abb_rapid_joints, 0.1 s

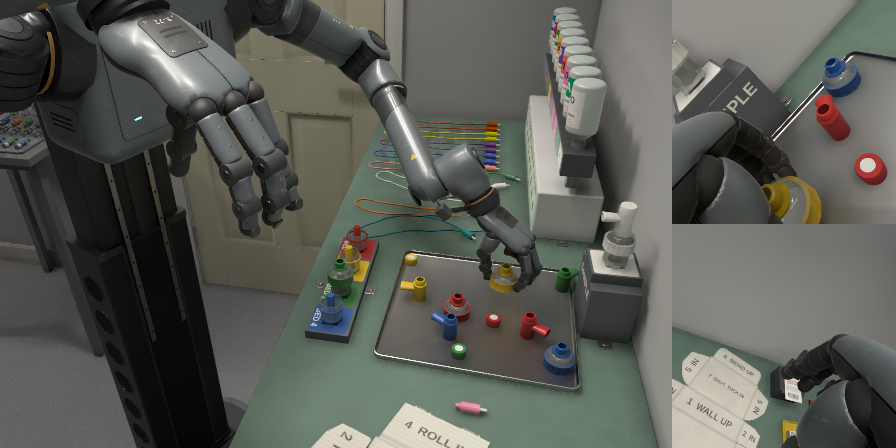R joints 60 98 -34 132 85 -77 56, 516 -253 507, 0 0 -100, 100 0 0, 96, tips 17 -13 122, 29 106 124, 6 107 125, -18 107 121. L joints 12 61 -47 99 17 -44 65, 550 329 55, 0 0 -100, -99 -12 0, 40, tips 16 -17 123, 26 -73 125, 6 -74 125, -13 -40 60. Torso joints 828. Base. Camera 851 -529 729, -53 66 -53, 79 61 -4
T_ROB_R: MoveAbsJ [60.3,97.8,-34.0,131.6,85.3,-77.4,55.8], vmax, fine, tool0;
T_ROB_R: g_MoveTo 96.0;
T_ROB_R: Set_thumb [16.8,-12.7,121.9];
T_ROB_R: Set_index [29.1,105.9,123.5];
T_ROB_R: Set_middle [5.6,107.0,124.6];
T_ROB_R: Set_ring [-18.0,106.8,121.1];
T_ROB_L: MoveAbsJ [12.4,60.7,-47.0,99.3,16.5,-43.5,65.3], vmax, fine, tool0;
T_ROB_L: g_MoveTo 39.9;
T_ROB_L: Set_thumb [16.5,-16.8,123.4];
T_ROB_L: Set_index [25.9,-72.8,124.5];
T_ROB_L: Set_middle [5.6,-73.6,124.6];
T_ROB_L: Set_ring [-13.3,-40.5,59.7];
Set_torso [827.5];
Set_base [0.0,0.0,0.0];

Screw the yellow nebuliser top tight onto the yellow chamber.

T_ROB_R: MoveAbsJ [60.2,97.9,-34.0,131.6,85.4,-77.3,55.7], vmax, fine, tool0;
T_ROB_L: MoveAbsJ [10.9,56.9,-46.7,107.5,9.8,-57.1,73.2], vmax, fine, tool0;
T_ROB_L: g_MoveTo 25.2;
T_ROB_L: Set_thumb [18.5,-40.4,118.5];
T_ROB_L: Set_index [25.0,-61.7,122.6];
T_ROB_L: Set_middle [5.6,-61.2,121.2];
T_ROB_L: Set_ring [-13.3,-41.5,57.1];
